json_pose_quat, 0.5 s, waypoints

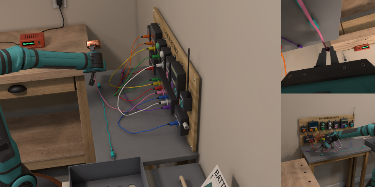R 373 492 72, -14 78 -61, -99 -17 1, 14. Camera 698 -1391 1088, -4 85 -52, 100 3 -3
{"arm": {"position": [0.373, 0.492, 0.072], "rotation": [0.283, -0.684, 0.581, 0.338], "gripper": 0.014}}

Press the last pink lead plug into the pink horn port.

{"arm": {"position": [0.381, 0.380, 0.076], "rotation": [0.316, -0.478, 0.797, 0.191], "gripper": 0.000}}
